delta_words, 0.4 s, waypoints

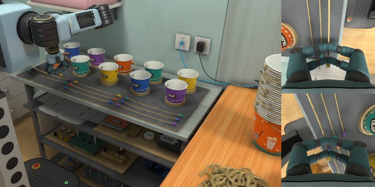R -434 629 1307, -3 99 16, 76 -8 64, 0, tips 19 -4 111, 19 7 111, -19 7 110, -19 -7 110. L -618 630 1411, 13 99 5, -50 11 -86, 0, tips 19 4 110, 19 -7 111, -19 -7 110, -19 7 110. Base. Camera 707, 0 50 87, 100 -1 0

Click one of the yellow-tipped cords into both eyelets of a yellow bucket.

R right 100 up 29 near 18 tipaway 6 cw 38 tipleft 4t500505497i500492494m500494496r500506496 L right 92 up 27 near 23 tipaway 7 ccw 1 tipright 3t500496496i500507495m500504497r500495497 B500500500
